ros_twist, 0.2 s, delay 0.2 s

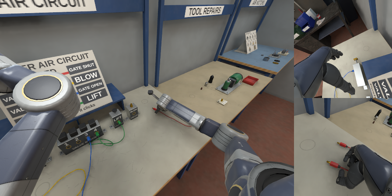R 669 -249 13, 24 26 -93, 64 -77 -5, 14, tips 17 27 106, 17 68 108, 7 44 74, -10 40 66, -22 39 60. L 488 448 333, 7 -1 -100, 58 -81 5, 96, tips 15 12 123, 21 -106 124, 4 -106 125, -13 -107 122, -28 -104 102. Base. Camera 118 -22 601, 75 -20 -63, -25 -97 0

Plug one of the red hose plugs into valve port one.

right_twist: {linear: {x: 0.009, y: 0.004, z: -0.033}, angular: {x: 0.00, y: 0.00, z: 0.00}}
right_gripper: {position: 0.014}
right_thumb: {thumb_x: 0.000, thumb_y: 0.000, thumb_z: 0.000}
right_index: {index_x: 0.000, index_y: 0.000, index_z: 0.000}
right_middle: {middle_x: 0.000, middle_y: 0.000, middle_z: 0.000}
right_ring: {ring_x: 0.000, ring_y: 0.000, ring_z: 0.000}
right_little: {little_x: 0.000, little_y: 0.000, little_z: 0.000}
left_twist: {linear: {x: 0.000, y: 0.000, z: 0.000}, angular: {x: 0.00, y: 0.00, z: 0.00}}
left_gripper: {position: 0.096}
left_thumb: {thumb_x: 0.000, thumb_y: 0.000, thumb_z: 0.000}
left_index: {index_x: 0.000, index_y: 0.000, index_z: 0.000}
left_middle: {middle_x: 0.000, middle_y: 0.000, middle_z: 0.000}
left_ring: {ring_x: 0.000, ring_y: 0.000, ring_z: 0.000}
left_little: {little_x: 0.000, little_y: 0.000, little_z: 0.000}
cmd_vel: {linear: {x: 0.000, y: 0.000}, angular: {z: 0.00}}
